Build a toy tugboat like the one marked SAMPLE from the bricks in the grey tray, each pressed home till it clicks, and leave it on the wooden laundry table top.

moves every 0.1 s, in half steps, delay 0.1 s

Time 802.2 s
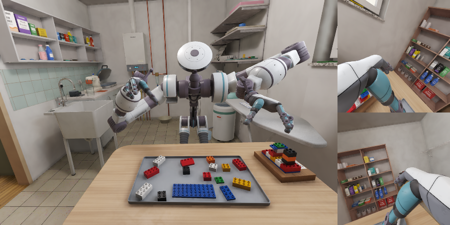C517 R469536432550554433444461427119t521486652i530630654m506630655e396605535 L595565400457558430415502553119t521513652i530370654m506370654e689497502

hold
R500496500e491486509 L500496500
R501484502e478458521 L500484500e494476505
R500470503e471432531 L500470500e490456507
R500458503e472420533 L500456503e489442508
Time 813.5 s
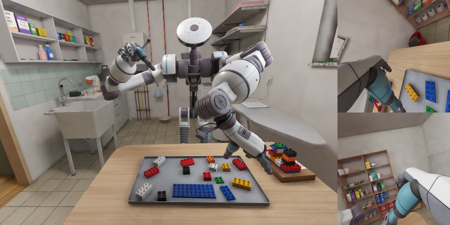C517 R469498432550554433444461427119t521486652i530630654m506630655e385545551 L566589372522590537420495560085t521514652i521371653m509446593e604499450

L505486504497482492500e476492500
L505490504498486494500e480496500
L504490502499490496500e486496501
L502494503499492496500e486498501
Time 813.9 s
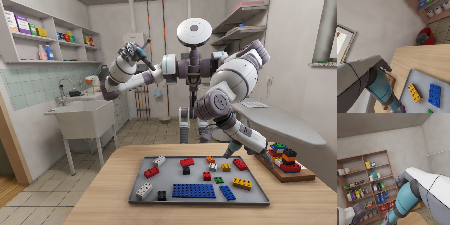C517 R469497432550554433444461427119t521486652i530630654m506630655e385546550 L567587373522590538413500549085t521514652i521371653m509446593e599498450

hold
L500498500499496498500
hold
L500500500500500500500
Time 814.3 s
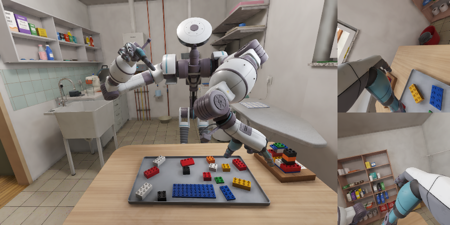C517 R469498432550554433444461427119t521486652i530630654m506630655e385545551 L568586373522590538411502546085t521514652i521371653m509446593e597497450

hold
hold
L499508506t500497501i500510502
L498520511t500494501i500512502
L497538517t500491501
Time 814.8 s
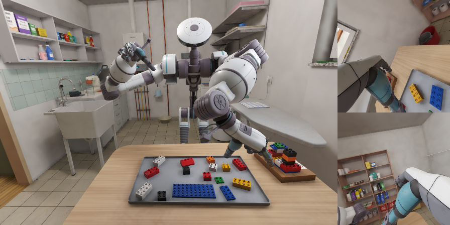C517 R469498432550554433444461427119t521486652i530630654m506630655e385545551 L567587374522590538411502546083t521513652i521373653m509446593e598497450

L496550518501498502500t500490500i500506500
L496554515t500490500i500505500
L499548508t500495500
L500534503i500502500e503528498
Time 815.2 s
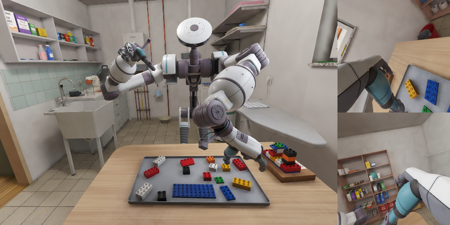C517 R469498432550554433444461427119t521486652i530630654m506630655e385546551 L567596377521590539411501545065t522501653i522386655m509446593e599502450

L500520500t500498500e506524498
L501510502
hold
hold
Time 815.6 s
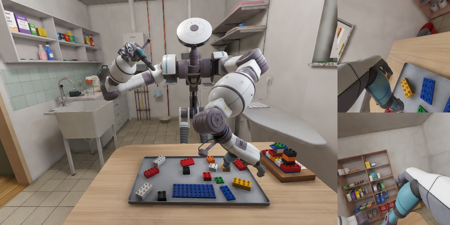C517 R469498432550554433444461427119t521486652i530630654m506630655e385546550 L567601377521590539411501545061t522498653i522387655m509446593e599507449

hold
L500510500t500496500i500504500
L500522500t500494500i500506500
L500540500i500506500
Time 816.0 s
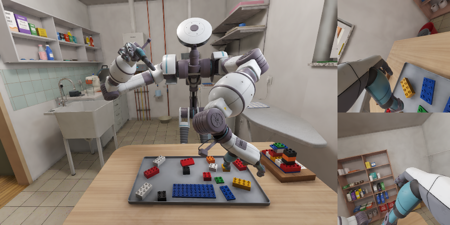C517 R469498432550554433444461427119t521486652i530630654m506630655e385546550 L567601378521590539411501545060t522497653i522387655m509446593e599507449

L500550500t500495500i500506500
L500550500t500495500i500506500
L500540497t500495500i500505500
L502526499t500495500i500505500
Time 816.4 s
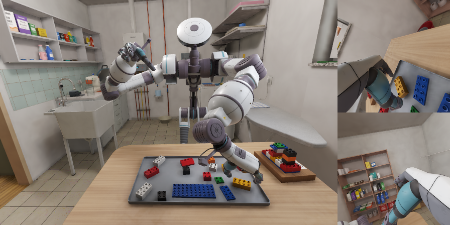C517 R469498432550554433444461427119t521486652i530630654m506630655e385546550 L567611378521590539411501545048t522489653i522397654m509446593e598514449

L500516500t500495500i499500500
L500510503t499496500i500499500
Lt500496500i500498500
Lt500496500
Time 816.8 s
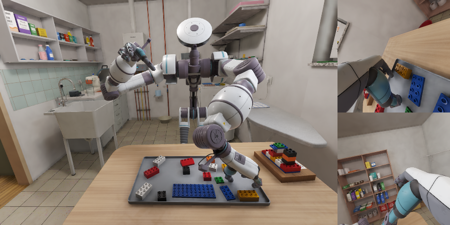C517 R469498432550554433444461427119t521486652i530630654m506630655e385546550 L567615378521590539411501545041t522484653i521399654m509446593e597517449

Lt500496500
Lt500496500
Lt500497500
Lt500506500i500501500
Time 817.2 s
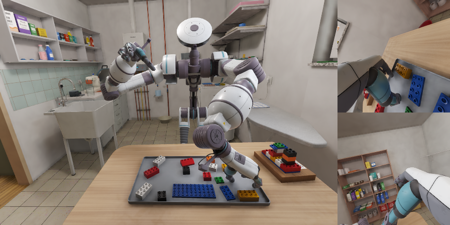C517 R469498432550554433444461427119t521486652i530630654m506630655e385546550 L567615378521590539411501545036t522479653i521398654m509446593e597517449

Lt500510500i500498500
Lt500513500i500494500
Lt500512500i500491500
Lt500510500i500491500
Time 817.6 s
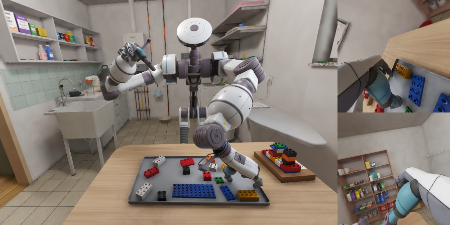C517 R469498432550554433444461427119t521486652i530630654m506630655e385546550 L567615378521590539411501545049t521489653i521394655m509446593e597517449

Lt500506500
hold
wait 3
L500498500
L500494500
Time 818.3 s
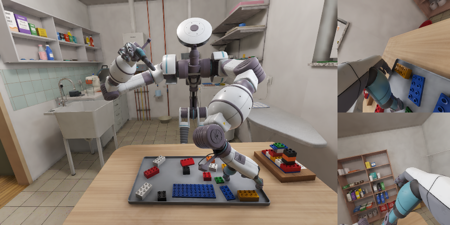C517 R469498432550554433444461427119t521486652i530630654m506630655e385546550 L567615378521590539411501545060t521497653i521387655m509446593e597517449

L500486500
L500474500e499478498
L500466500
L500464500500496500500
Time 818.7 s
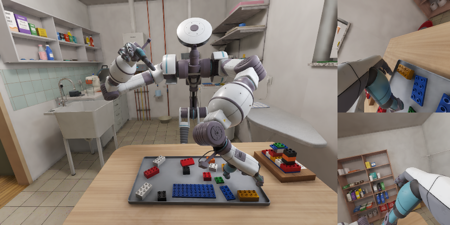C517 R469498432550554433444461427119t521486652i530630654m506630655e385546551 L567611377521590539411502545060t521497653i521387655m509446593e598514449

L502468499502490499500
L503468493502482499500
L501468487500478500500
L500470473500472500500
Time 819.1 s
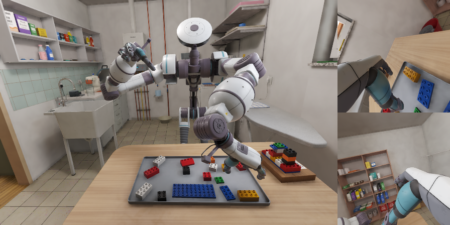C517 R469498432550554433444461427119t521486652i530630654m506630655e385546551 L567604377518590541407502537060t521497653i521387655m509446593e597512449

L499474461500470500500
L499486461500472500500
L498496467500478500500
L498502477500484500500
